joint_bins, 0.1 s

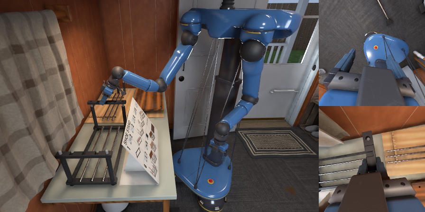R joints 8 32 92 -15 -94 23, 678 -354 1005, 43 -32 -84, -59 -81 1, 27. L joints 6 -32 115 0 -83 0, 231 231 713, 0 0 -100, 10 -100 0, 94. Torso joints 675. Base. Camera 995 657 1549, -52 -69 -50, -79 61 -1

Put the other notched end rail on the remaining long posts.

128 127 127 128 130 129 0 128 128 128 128 128 128 255 128 128 128 128
